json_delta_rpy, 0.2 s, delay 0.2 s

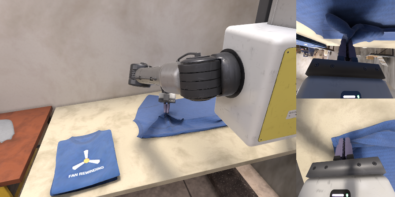R 416 -268 56, -61 0 -80, 0 100 0, 4. L 507 182 84, -53 24 -81, -42 -91 0, 4. Base. Camera -378 452 688, 86 -16 -49, -22 -97 -6

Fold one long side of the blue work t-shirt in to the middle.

{"right": {"position": {"x": 2.2, "y": 0.5, "z": -6.7}, "rotation": {"roll": 0.1, "pitch": 1.2, "yaw": 0.0}, "grip": 0.01}, "left": {"position": {"x": 6.6, "y": -0.4, "z": -15.9}, "rotation": {"roll": 0.5, "pitch": 0.8, "yaw": -1.9}, "grip": 0.00}}
